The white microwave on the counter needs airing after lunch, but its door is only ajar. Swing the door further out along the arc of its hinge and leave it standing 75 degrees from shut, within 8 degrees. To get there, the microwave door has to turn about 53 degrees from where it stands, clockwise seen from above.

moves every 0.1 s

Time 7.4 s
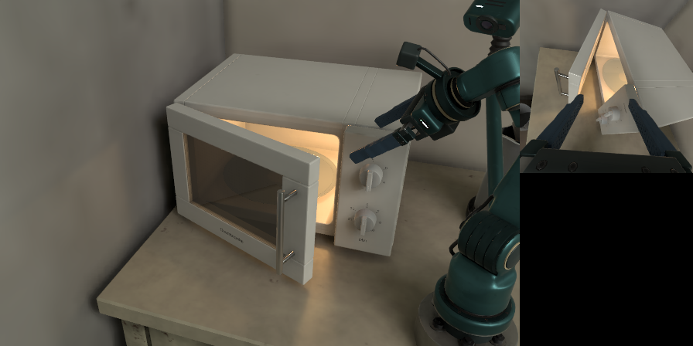C531 R539589423451566557555472579080

R500500500500500500460
R500500500499501500460
R500500500497502499460
R499502500494504498460
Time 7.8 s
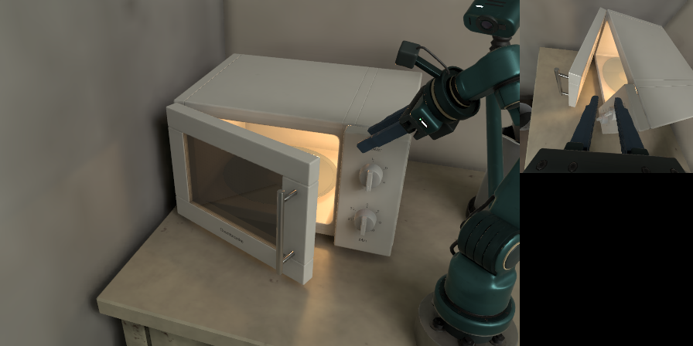C531 R539589423452567557556473579028

R497505501490507497500
R492509502487509496500
R486514506485509497500
R481518509485508498500
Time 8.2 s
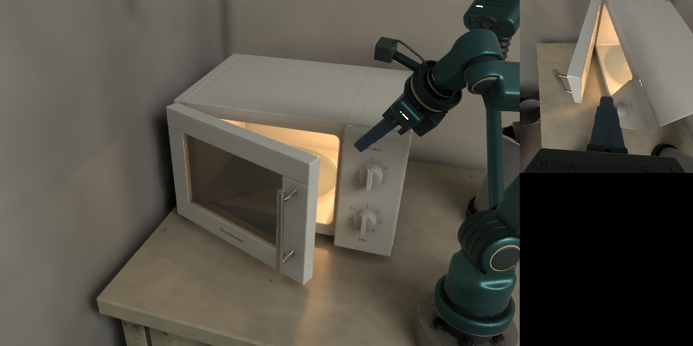C531 R536592424461577550562482576000

R474524513484507501500
R467528516484506504500
R466528517486504507500
R468524515489503507500
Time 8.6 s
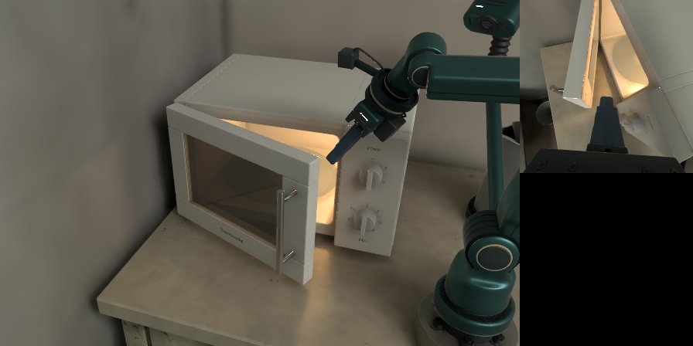C531 R526601429461584538567498574000

R476518511493501507500
R483512507496500505500
R490507503498500503500
hold
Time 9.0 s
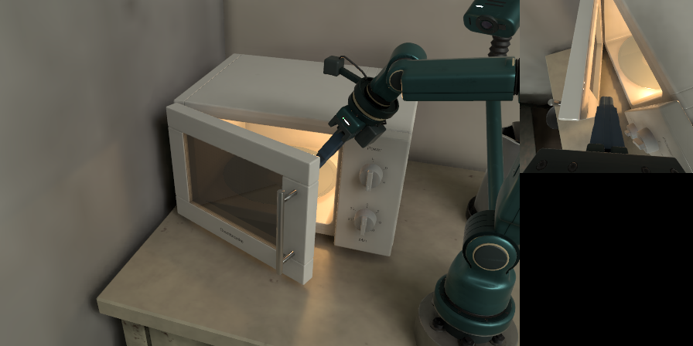C531 R520605431457584534568506573000

hold
R500500500
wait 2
R498500497500498500500
R496500493500497500500
R493500489500495500500
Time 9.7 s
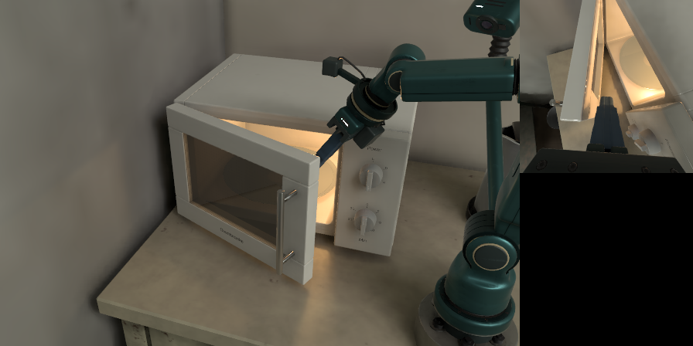C531 R519605430456584533567506574000

R490500486500493500500
R487500482500491500500
R483500479500489500500
R478500473500487501500
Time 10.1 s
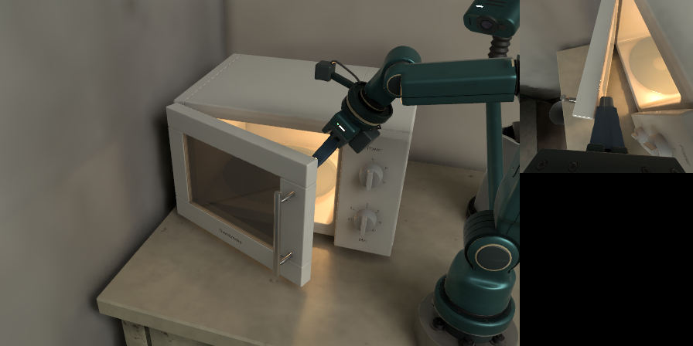C531 R515605425453584529560506580000

R472500468500485501500
R466500464500483501500
R462500462500482501500
R458500463500482502500
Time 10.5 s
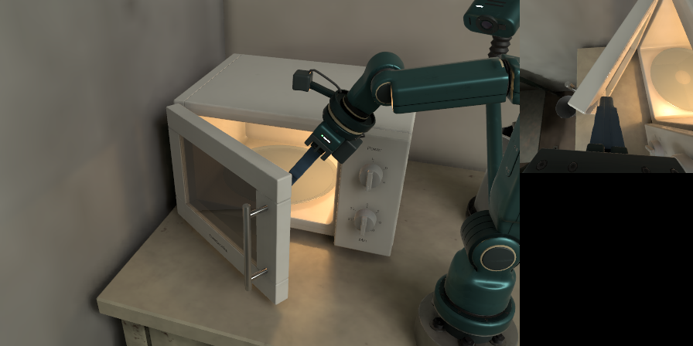C531 R505605414448583520544505590000

R456500465500483502500
R453500468500485502500
R452500471500487502500
R450500474500489503500
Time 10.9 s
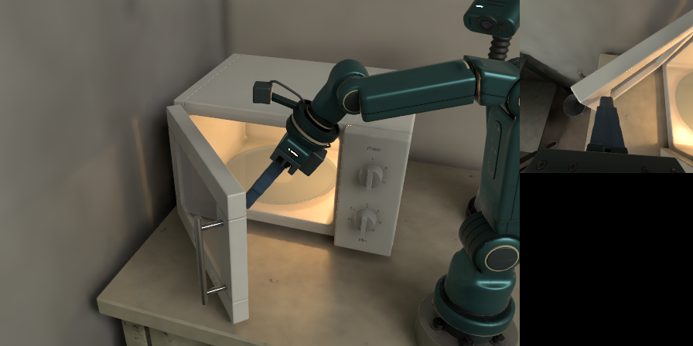C531 R490605403444582511527506596000

R450499478500491503500
R451499482500493503500
R454499485500494503500
R458500489500496503500
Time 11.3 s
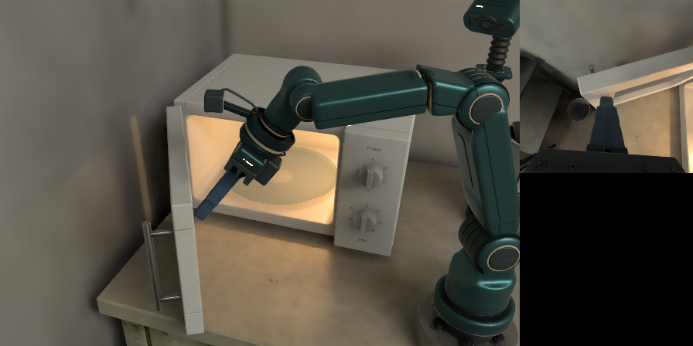C531 R474605396442581506518506598000

R462500492500497503500
R466500495500498503500
R471500496
R476499498500499502500
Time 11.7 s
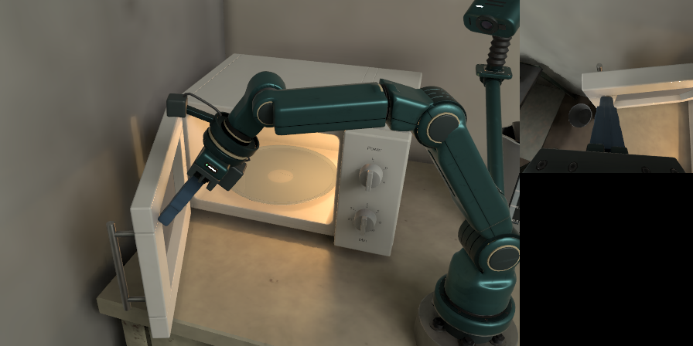C531 R462605393439579504515506599000

R481499499
R487499499
R491500500
hold
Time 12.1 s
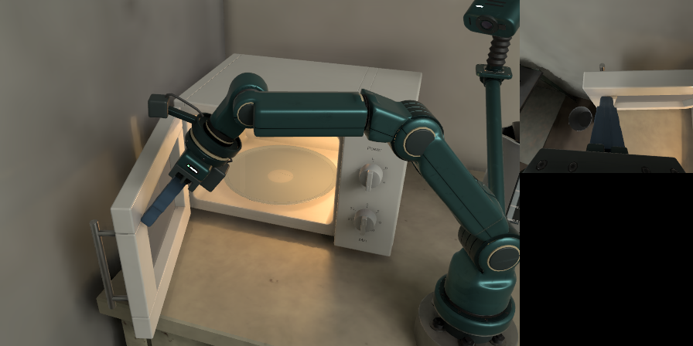C531 R457605393439579504514506599000

hold
hold
hold
R507498499
R515495499
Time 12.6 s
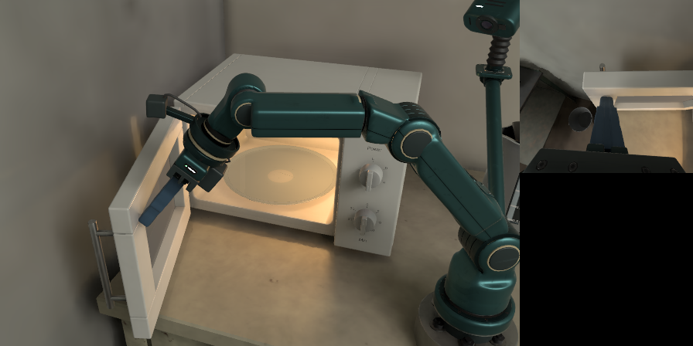C531 R456605393438579504514507599000

R530489498
R542482498500500500540
R546477497
R542476498500499500540
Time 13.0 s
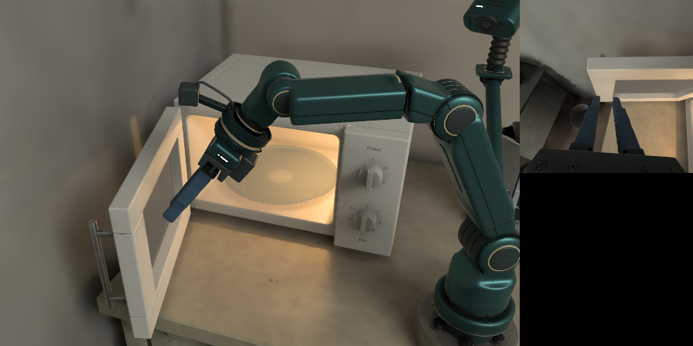C531 R468600392438578504514507599037

R532480498500500500540
R522486499500500500533
R512492499500500499500
R505497500
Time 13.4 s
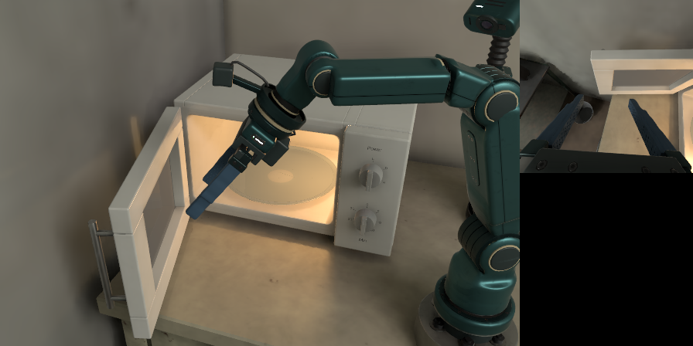C531 R477595392438578504514507599079

hold
hold
hold
hold
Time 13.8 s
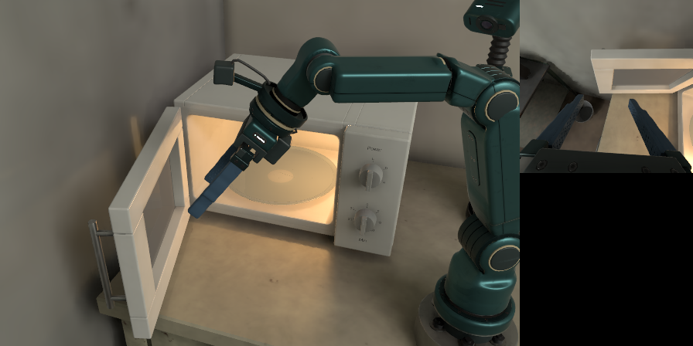C531 R477594392438579503514507599079

hold
hold
hold
hold
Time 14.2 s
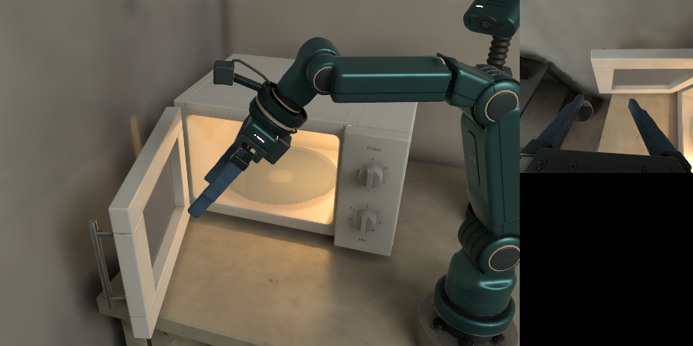C531 R477594392438579503514507599079

done
